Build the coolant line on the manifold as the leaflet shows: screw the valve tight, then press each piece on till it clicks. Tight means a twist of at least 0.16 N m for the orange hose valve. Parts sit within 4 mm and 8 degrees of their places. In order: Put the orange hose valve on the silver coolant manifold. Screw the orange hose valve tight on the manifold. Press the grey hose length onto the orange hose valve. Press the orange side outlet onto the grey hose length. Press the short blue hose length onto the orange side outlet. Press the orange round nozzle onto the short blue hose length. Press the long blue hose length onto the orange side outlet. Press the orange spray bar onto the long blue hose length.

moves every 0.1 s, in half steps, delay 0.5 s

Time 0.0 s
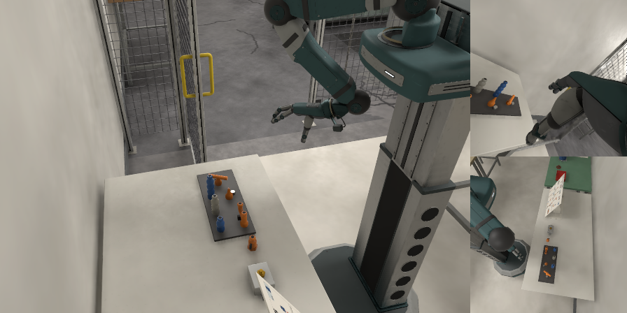C536 R540675524455588514419453535096t515488623i521606624m504606625e529579533

hold
Rm500498500
Ri498500500m500481499
Ri496500500m500456485
Ri495500500m501445462
Rm502459456
Ri498500500m502483469
Rm501496487
Rm500499494
Rt500501500i499499500m500500496
R495508493496500500500t500511501i499489501m500500497
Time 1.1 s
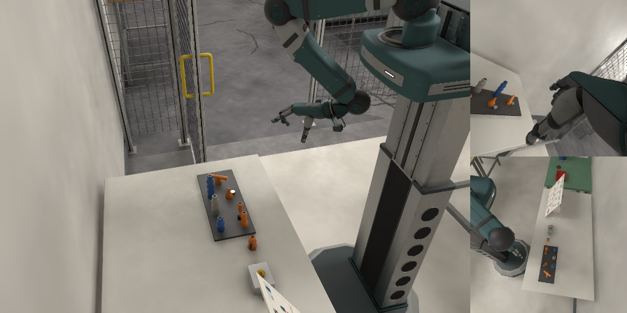C536 R540675524455588514419453535076t515488623i517605624m505553599e529579533

R485520485490498501500t500514501
R474538472484496503500t500515501i500486501
R462556458476494504500t500513500i501487500
R453566446468492501500t500513500i501487500
R451570437466492499500t500512500i500488500
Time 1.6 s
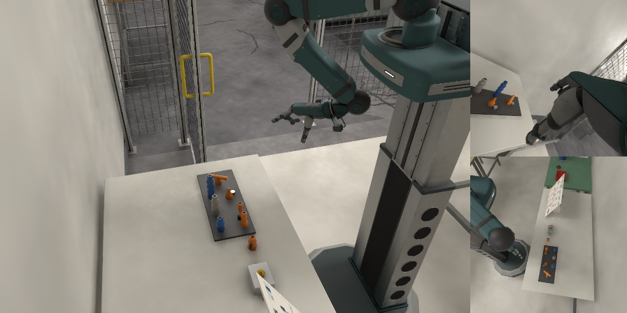C536 R540675524455588514419454535070t515489623i515604624m506544575e529579533

R454570432464492497500i500494500m500500499
R454568428464494497500t501522497i501479497m500500497
R456564426466494495500t500502500i500498500m500499500
R459562422466494493500t501511498i501488498m500500499
R463560416467494491500t499491501i499509501m500500501
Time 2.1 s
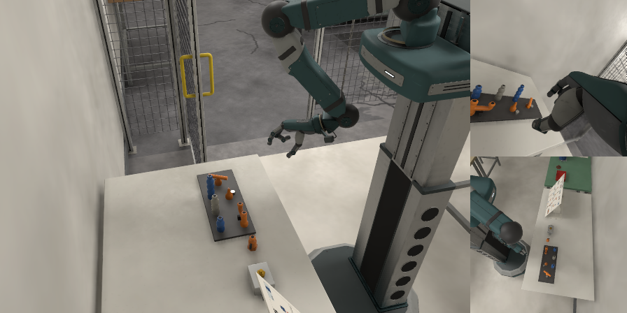C536 R531688513454588493418460540036t515511624i516582625m506544575e527583522

R467558415467496489500i499507501
R471552415469496489500t499492501m500500501
R477546420473496488500
R482536434479498490500
R488526453485498493500
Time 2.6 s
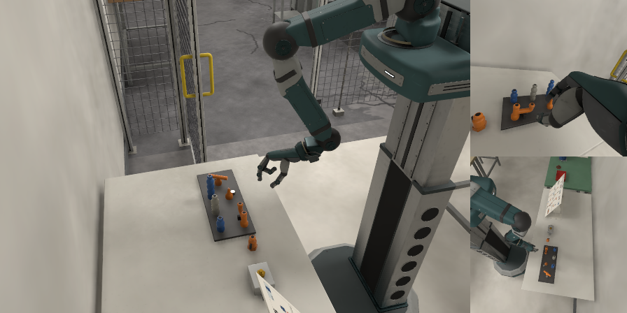C536 R519706492458583463414477546014t516526623i516567624m506543573e527591502

R495514471492498495500
R497504488496500498500
hold
R500500500500500500500
hold
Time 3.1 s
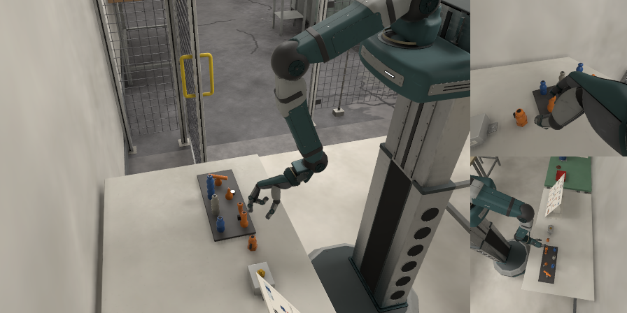C536 R513718471467574442412497546027t515518624i515576626m506543574e531597486

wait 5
R495508490500498500500
R490516479500496500500
R487522471500494500500
R485524469500492500500
R485524469500492500500
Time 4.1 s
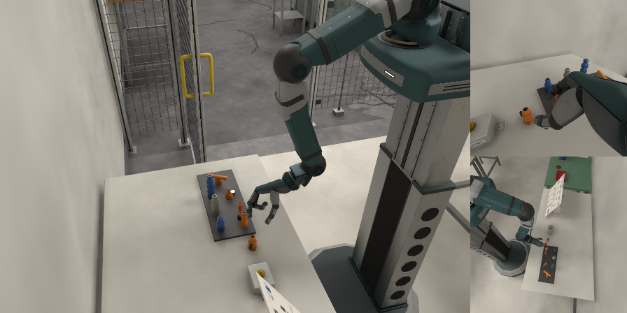C536 R513719469469573440411500546027t515517624i515576626m506543574e532598483

R487522469500492500500t500506500i500494500
R488516475500494500500
R492512481t500506500i500494500
R495508490500498498500t500505500i500494500
Rt500504500i500494500
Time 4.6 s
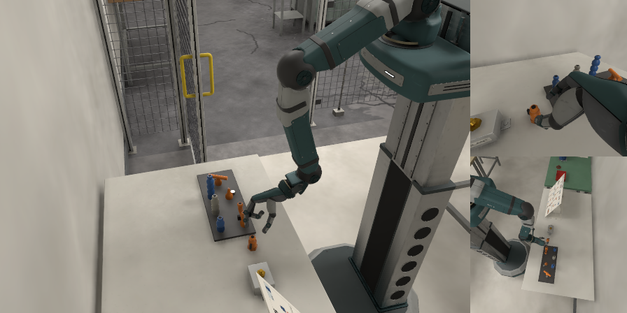C536 R510724462472573438409500542027t515517624i515576626m506543574e534601480

Rt500504500i500493500
Rt500505500i500493500
Rt500505500i500493500
R500500500t500505500i501493500
Rt500502499i501496499
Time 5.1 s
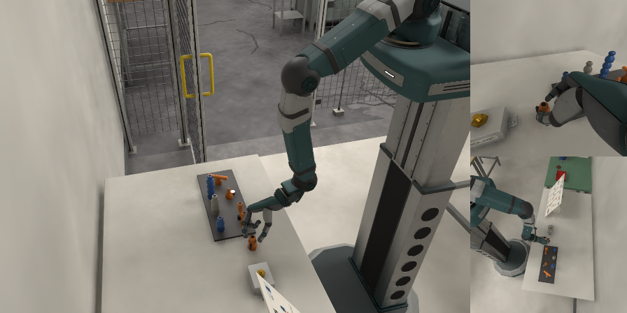C536 R507728457475574437407500538016t515525625i515568626m506543574e537604477

Rt501507498i502492497m500500499
Rt501512496i502487495m500500497
Rt502514496i502487495
Rt502515496i502487496m500500497
Rt501514496m500500497
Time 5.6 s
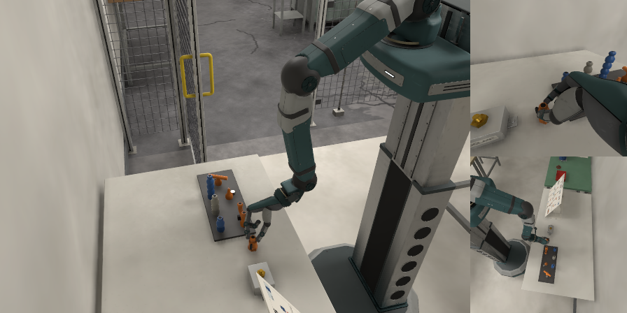C536 R507728457475574437407500538008t515529625i515561627m506543574e537604477

R500496500m500500497
R500484500m500500497
R500468496500498502500
R501454484500496502500t502513496i502486495m500500497
R503448468500492500500
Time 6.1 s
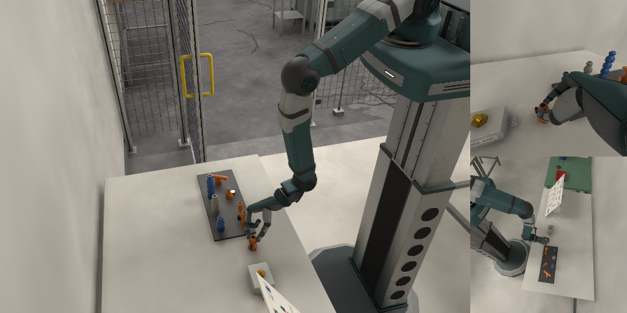C536 R507728457475574437407500538006t515530624i516559626m506544571e537604477

R505452442500486500500m500500497
R509462422500480500500
R510466413500478500500
R510466413500480500500m500501498
R509468419500482500500
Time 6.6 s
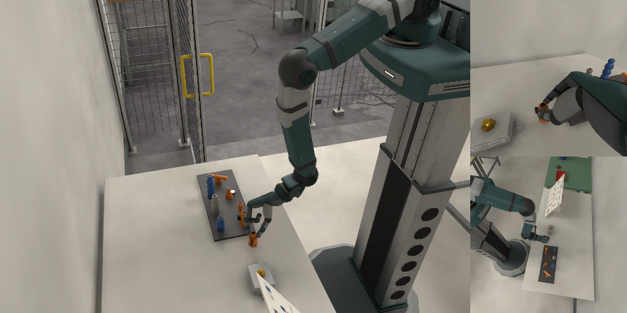C536 R508721455475573437407500536006t515530624i517560626m506544566e534599475

R510476429500484500500
R508492451500490500500
R505506470498494500500
R503510486
hold
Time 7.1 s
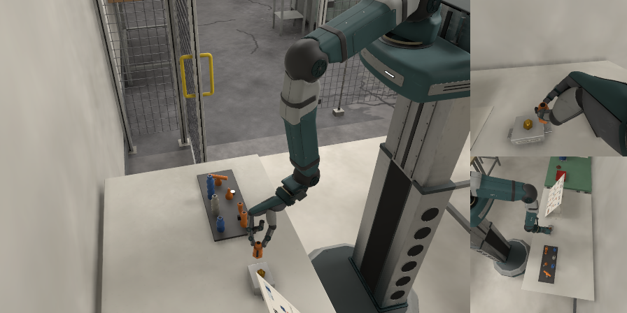C536 R510710435486574434402500520007t515530624i517559626m506544563e536587462

hold
hold
hold
hold
R500500500t503514496
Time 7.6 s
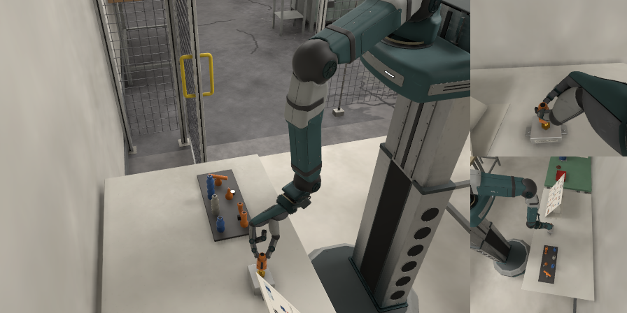C536 R511710425491573433401500513007t515530624i517559626m506545562e540585456

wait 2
R500508502
R498516504
R498518504500500498500
R498516502
R500514500500500500500
R500510500
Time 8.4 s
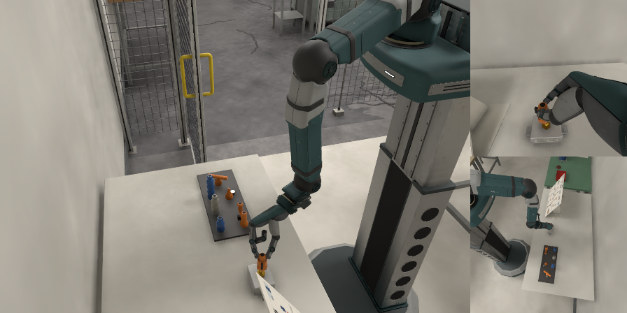C536 R512710425491573433401500513007t516530624i517559626m506545562e540586456

R500508502
R500508502
R500510500
R498512500
hold
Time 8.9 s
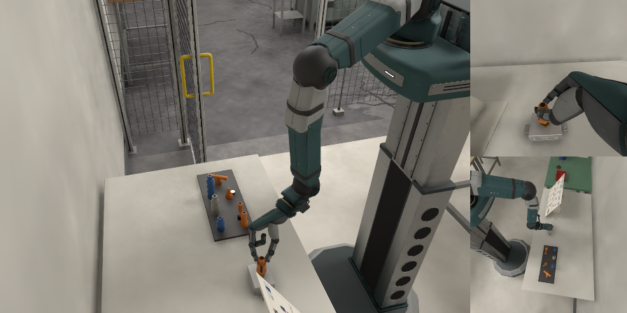C536 R511714426491574433401500513007t516530624i517559626m506545562e540590457

hold
Rt498509498i500491497
Rt498506499i500494498m500500501
Ri500495498
Rt498501500i500502501m500498504
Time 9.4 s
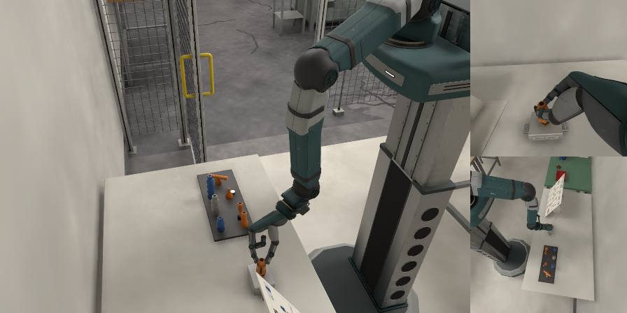C536 R511716425491573433401500513006t519531624i517559626m506545562e541592457

Rt498490502i499516503m499496521
Rt498474501i501528502m498517549
Rt498463499i504538498m497552556
Rt500469497i503524498m499562538
Ri505517497
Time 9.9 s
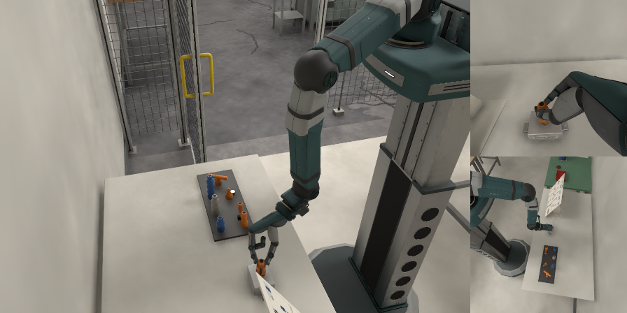C536 R511717426491574433401500513007t518530625i516559625m506545563e541592457

Rt500492498i503508498
Rm500508499
hold
R500500500502498500500t500510501i500494501m500494500
R502498496512490501500t500511501i500488501m500488500
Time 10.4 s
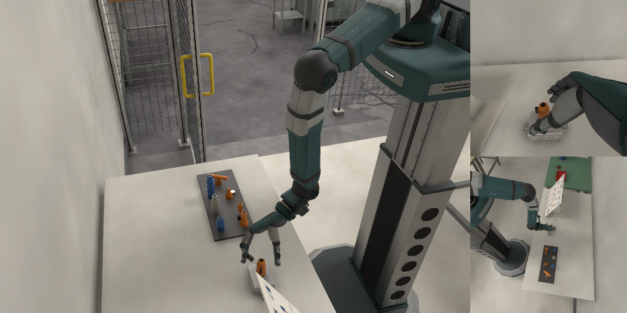C536 R511716425491574433401500513080t515496625i518597626m504585625e541592457

R503494490528478504500t500514501i500487500m500488500
R501494486547460510500t500512500i500490500m500488500
R497494486561446514500t500512500i500489500m500488500
R497494486567436514500t500511500i500489500m500488500
R499494488567430512500t500503500i500498500m499500500
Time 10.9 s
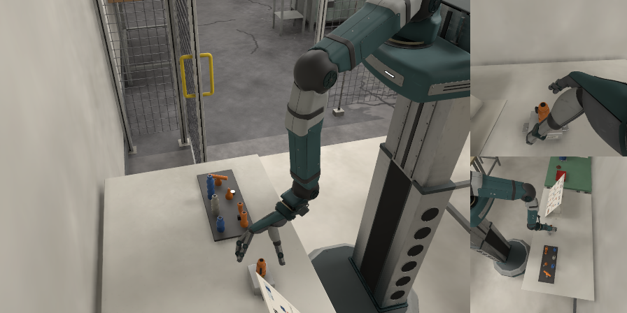C536 R511717426491574433401500513096t515490624i521603625m504604625e541592457

R501496486563426512500t500508500i500496500m500499500
R503498486559422511500t500499500i500499500m500499500
R505498486557418511500t500504500i500495500m500495500
R507500491553416509500t500500499i500498500
R507502491549414508500t500504500i500497500m500499500
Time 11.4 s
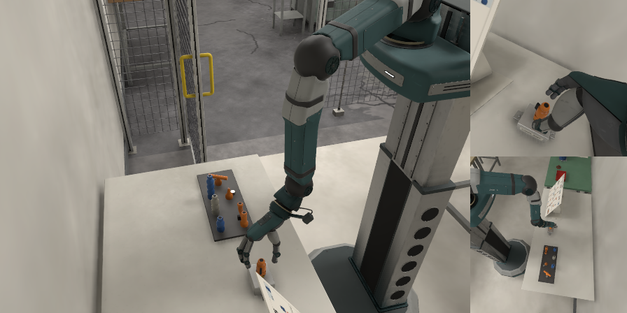C536 R511716424502595470404493472058t515510624i521583626m504583625e540581454

R509502493546414506500t500499500i500501500m500499500
R510504495544412506500t500499500i500501500
R510504497540412504500
R510506499536410503500
R508506503532410503500
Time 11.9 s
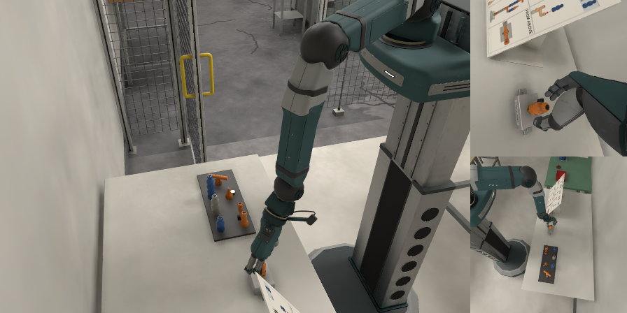C536 R512716423492597523447516417050t515515624i521579626m504580625e542574449

R507506507530410501500
R507506507528410499500
R505506509524412498500
R503506510522412496500
R501504512518412496500
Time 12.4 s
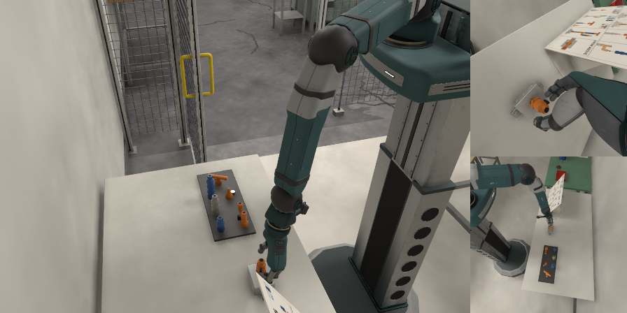C536 R513717423459583539519549415050t515514624i521579626m504579625e546574445

R499504512516414495500
R497502512512416495500
R497502512510420495500t500505500i500495500m500495500
R497502510507434495500
R495502508504452496500t500505500i500494500m500495500
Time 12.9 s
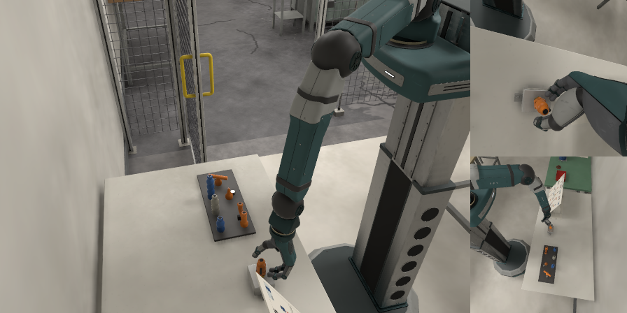C536 R514718424436576513570564469050t515514624i521579626m504579625e547577444

R496500502502474498500t500504500i500494500m500495500
R496500500t500504500i500494500m500495500
R496500498i500494500m500495500
R496500498t500498500i500494500m500495500
Ri500494500m500495500
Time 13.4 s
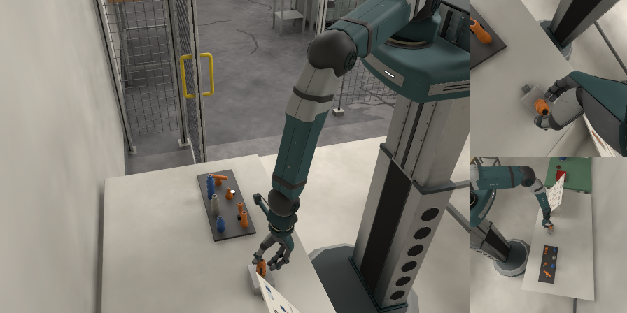C536 R514719425444579476573561531043t515517624i521576626m504576625e545577446

Ri500499499m500495500
Ri500499499m500495500
Rt500501500i500497499m500499500
Rt500506499i500493499m500498499
Rt501508499i500493499
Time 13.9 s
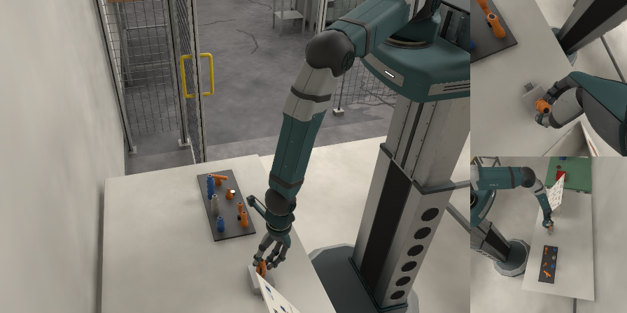C536 R513719425448580470569560540032t515521624i521568626m504568625e545577447

hold
R498500498498502502500t500506500i500494499m500496499
R498500496498518502500t500507499
R499500494500540500500t500508498i499493498
R499500490500566500500t501509498i499493498m500495498
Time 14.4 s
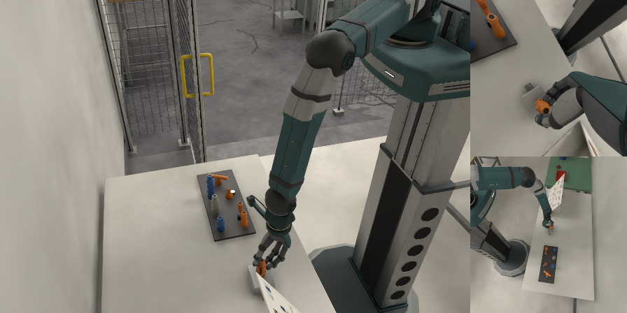C536 R513719425448580470570560540028t515521624i521564625m504565626e545577446

R499500488500588502500t502510498i499492497
R499500486500602502500t502511498i500491497m501494498
R495500486498606502500
R493500487498606502500
R491500489500608502500
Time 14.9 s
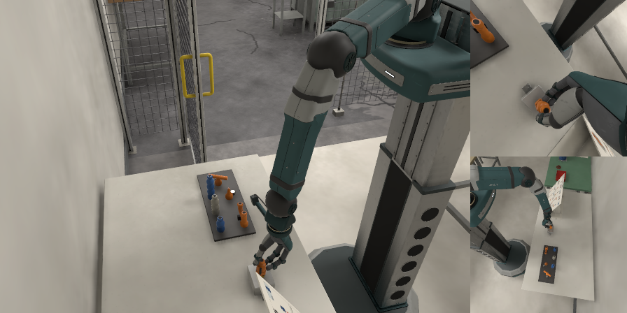C536 R513719425443580481576560525027t514522624i521563626m504565626e546578446

R489500491500610500500
R489500493500612500500
R486502497500614502500
R486502499500614502500
R486500503500614500500
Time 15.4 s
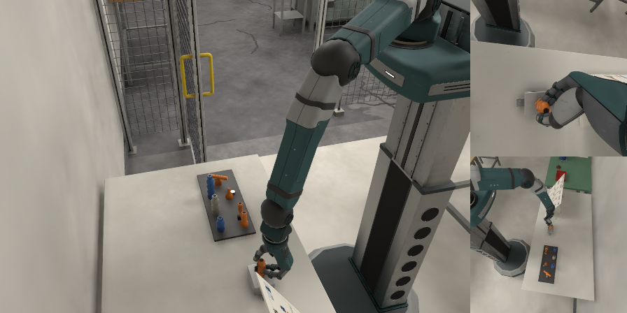C536 R513719423450580534566560455026t514523624i522563625m504566626e548582444

R485500507500616500500t503511498
R487500509500616500500
R491500511500616500500
R493500513500616500500
R495502514500616498500
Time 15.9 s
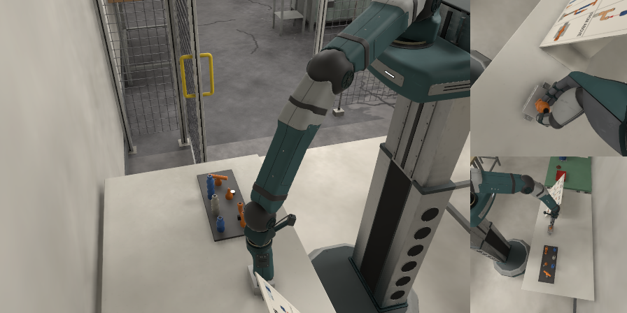C536 R512719422503580560496560420026t514523624i522563625m504566626e547588448

R499502516500616498500
R503500516500614498500
R505500514500610498500t504511498
R507502515502610498500t502511498m500494498
R511502513502610498500
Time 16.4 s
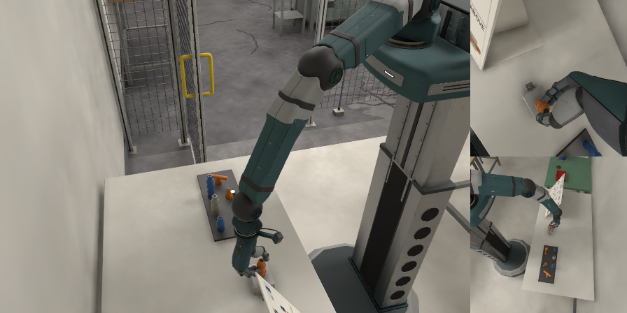C536 R510719423553580527428560464026t514523624i522563625m504566626e543588453

R513502509500608498500
R515502507500606498500
R516502505500604498500
R516502501500602498500
R516502499500600498500
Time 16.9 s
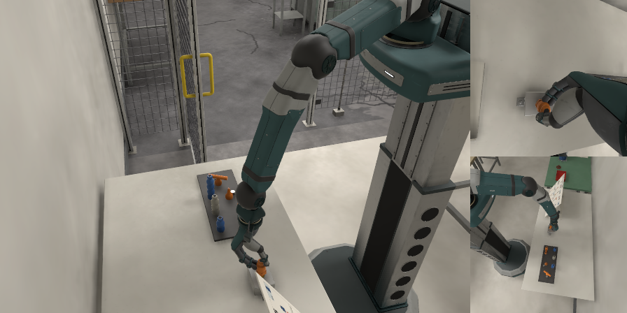C536 R509719424551580468432560542026t515523624i522562625m504566626e539583456

R516502495500600498500
R515502493500596500500
R511502493500580500500
R507502493500560500500
R503502492500534500500
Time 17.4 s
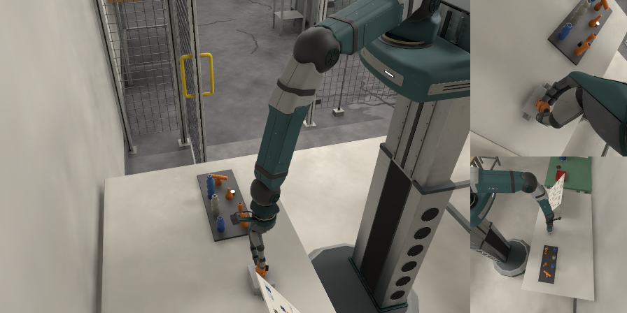C536 R511719426504580440495560579026t515523624i522562625m504566626e539578454

hold
hold
R500500496t500509498i499494498m500496498
R500500498t500503499i499498499m500498499
Rt500499500i500501500m500501500
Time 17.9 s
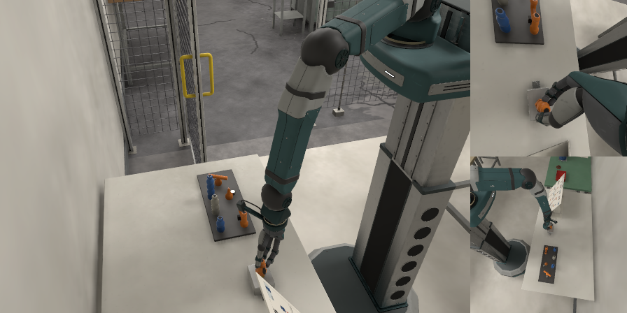C536 R512719426464580452548560564025t515523624i522562625m504565626e543577449

R502502500t500497500i500503500m500503500
Rt500495500i500505500m500506500
R502500502500498500500t500488500i500517500m500514500
R500500504500482500500i500515500m500511500
R493500505500460500500t500497500i499509500
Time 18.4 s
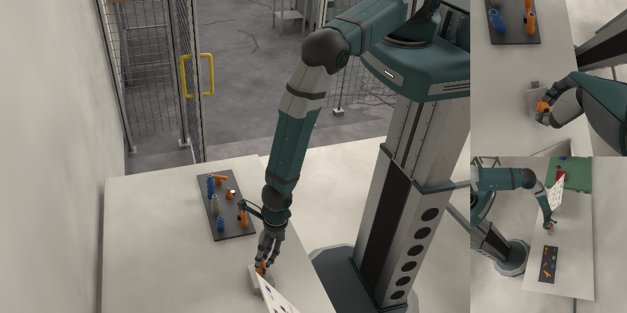C536 R512719426464580453549560563026t515523624i522563625m504565625e543577449

R490500505500432500500
R486498503500412500500
R484500501500402500500
R484500501500400500500
R486500497500398500500
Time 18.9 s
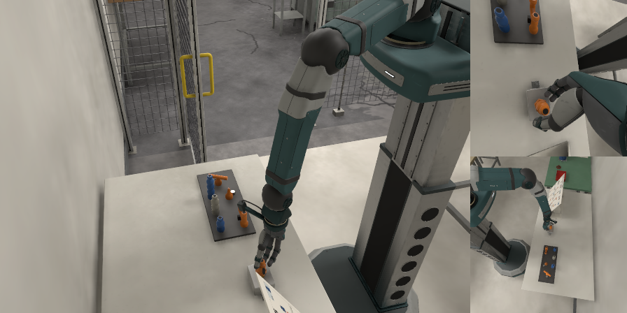C536 R512720426468580450543560568052t515511624i522579625m504578625e543577449

R487500493500396500500
R487500489500394500500
R489500487498392500500
R493500487498392500500
R495498484498390500500
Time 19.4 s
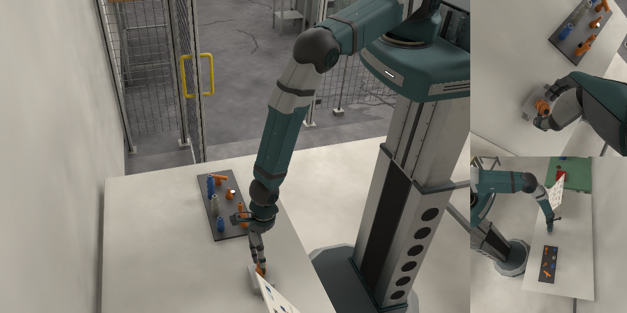C536 R510720426516580442479560577050t516514624i521579625m504579625e539578454

R498500482500388500500
R502500482498386500500
R507500485498386500500
R509500485498384500500
R513500487500384500500
